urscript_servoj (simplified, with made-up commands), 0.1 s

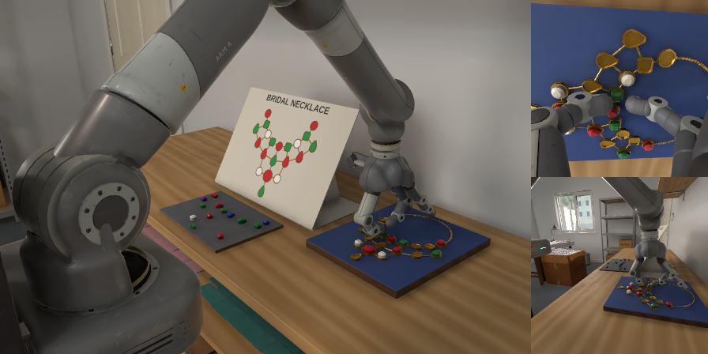R joints -6 45 -4 89 -10 49 -8, 691 27 837, 7 -1 -100, 99 -8 7, 14, tips 0 -20 158, 30 113 166, 0 17 160, -30 118 163. Torso joints 726. Camera -102 -517 1324, 60 71 -36, 76 -65 -3
servoj([-0.0985, 0.7883, -0.0717, 1.5486, -0.1659, 0.8607, -0.1353])
rq_move(231)
set_thumb([0.000, -0.020, 0.158])
set_index([0.030, 0.113, 0.166])
set_middle([0.000, 0.017, 0.160])
set_ring([-0.030, 0.118, 0.163])
set_torso([0.726])

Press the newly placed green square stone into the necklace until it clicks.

servoj([-0.0955, 0.8101, -0.0728, 1.4979, -0.1757, 0.8952, -0.1468])
rq_move(230)
set_thumb([0.000, -0.021, 0.158])
set_index([0.030, 0.123, 0.158])
set_middle([0.000, 0.018, 0.160])
set_ring([-0.030, 0.122, 0.159])
